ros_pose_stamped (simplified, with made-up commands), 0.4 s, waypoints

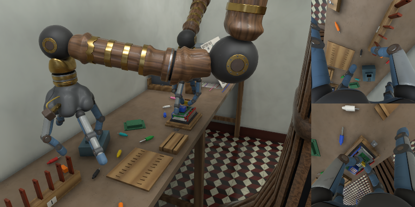R 416 -139 87, 1 2 -100, -100 -1 -1, 13, tips 0 -16 178, 127 0 172, -2 16 177, -116 0 177. L 523 420 158, 1 0 -100, 36 93 0, 71, tips 0 45 179, 146 0 158, 0 -45 179, -144 0 160. Base. Camera 34 820 513, 46 -80 -39, -88 -47 -5
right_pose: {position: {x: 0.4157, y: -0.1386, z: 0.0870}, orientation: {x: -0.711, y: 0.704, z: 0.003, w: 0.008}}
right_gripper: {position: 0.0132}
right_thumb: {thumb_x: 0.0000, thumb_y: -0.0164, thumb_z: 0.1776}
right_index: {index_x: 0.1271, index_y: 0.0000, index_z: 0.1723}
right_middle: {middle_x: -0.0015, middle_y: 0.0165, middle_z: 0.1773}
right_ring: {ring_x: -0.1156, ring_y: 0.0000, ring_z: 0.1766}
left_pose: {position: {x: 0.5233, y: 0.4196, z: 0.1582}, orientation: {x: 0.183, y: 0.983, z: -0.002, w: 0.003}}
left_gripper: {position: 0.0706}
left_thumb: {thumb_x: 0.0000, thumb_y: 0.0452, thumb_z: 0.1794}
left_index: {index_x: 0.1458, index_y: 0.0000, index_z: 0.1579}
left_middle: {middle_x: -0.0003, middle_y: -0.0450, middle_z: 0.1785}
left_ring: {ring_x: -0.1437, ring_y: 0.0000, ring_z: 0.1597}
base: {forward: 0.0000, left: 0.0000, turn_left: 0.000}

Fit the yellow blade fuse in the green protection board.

right_pose: {position: {x: 0.4167, y: -0.1400, z: 0.0780}, orientation: {x: -0.717, y: 0.697, z: 0.008, w: 0.017}}
right_gripper: {position: 0.0000}
right_thumb: {thumb_x: 0.0000, thumb_y: -0.0043, thumb_z: 0.1708}
right_index: {index_x: 0.1292, index_y: 0.0000, index_z: 0.1713}
right_middle: {middle_x: -0.0011, middle_y: 0.0002, middle_z: 0.1680}
right_ring: {ring_x: -0.1152, ring_y: 0.0000, ring_z: 0.1768}
left_pose: {position: {x: 0.5231, y: 0.4194, z: 0.1585}, orientation: {x: 0.183, y: 0.983, z: -0.001, w: 0.003}}
left_gripper: {position: 0.0708}
left_thumb: {thumb_x: 0.0000, thumb_y: 0.0453, thumb_z: 0.1794}
left_index: {index_x: 0.1458, index_y: 0.0000, index_z: 0.1581}
left_middle: {middle_x: 0.0001, middle_y: -0.0455, middle_z: 0.1786}
left_ring: {ring_x: -0.1469, ring_y: 0.0000, ring_z: 0.1565}
base: {forward: 0.0001, left: -0.0001, turn_left: 0.000}
